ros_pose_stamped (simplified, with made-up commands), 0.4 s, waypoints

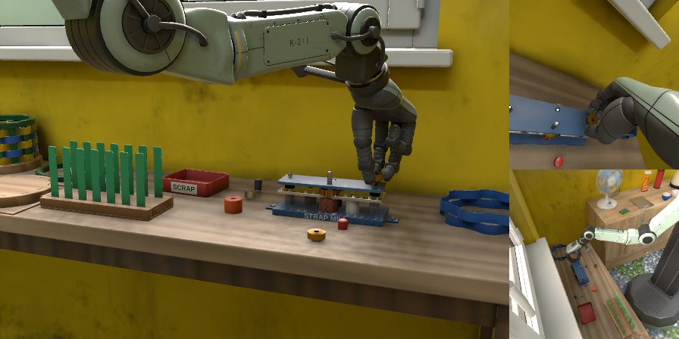R 579 -460 84, 0 0 -100, 79 -61 0, 18, tips 19 36 148, 31 73 150, 8 74 150, -14 51 67. Camera -351 -340 304, 97 9 -23, 9 -100 0
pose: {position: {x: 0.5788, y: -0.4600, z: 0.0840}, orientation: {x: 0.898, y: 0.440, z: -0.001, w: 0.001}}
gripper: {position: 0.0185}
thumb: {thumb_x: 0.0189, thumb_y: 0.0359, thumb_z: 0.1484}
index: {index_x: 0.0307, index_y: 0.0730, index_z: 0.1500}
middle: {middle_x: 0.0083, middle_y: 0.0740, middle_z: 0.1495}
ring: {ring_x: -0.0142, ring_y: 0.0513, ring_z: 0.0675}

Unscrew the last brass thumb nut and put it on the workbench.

pose: {position: {x: 0.5548, y: -0.4656, z: 0.1011}, orientation: {x: 0.889, y: 0.458, z: -0.001, w: 0.001}}
gripper: {position: 0.0032}
thumb: {thumb_x: 0.0198, thumb_y: 0.0442, thumb_z: 0.1462}
index: {index_x: 0.0297, index_y: 0.0689, index_z: 0.1487}
middle: {middle_x: 0.0083, middle_y: 0.0700, middle_z: 0.1476}
ring: {ring_x: -0.0143, ring_y: 0.0514, ring_z: 0.0675}
